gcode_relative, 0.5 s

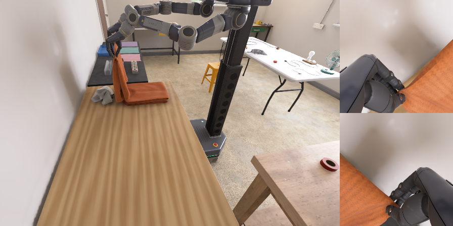R 775 -114 1171, 16 -4 -99, 97 18 15, 2, tips 18 32 124, 22 50 126, 4 48 126, -12 47 122, -28 49 109. L 764 112 1170, 16 6 -99, -98 10 -15, 0, tips 14 -31 124, 21 -47 124, 2 -46 125, -13 -48 122, -28 -49 109. Base. Camera 650 1129 1507, -19 -76 -62, -98 21 4

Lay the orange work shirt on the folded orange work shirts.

T1 G91 G1 X-11.6 Y-0.5 Z-18.5 A0.0 B-0.6 C0.0 S0.0
T2 G91 G1 X-10.9 Y-1.0 Z-16.9 A0.0 B-0.6 C0.0 S0.0
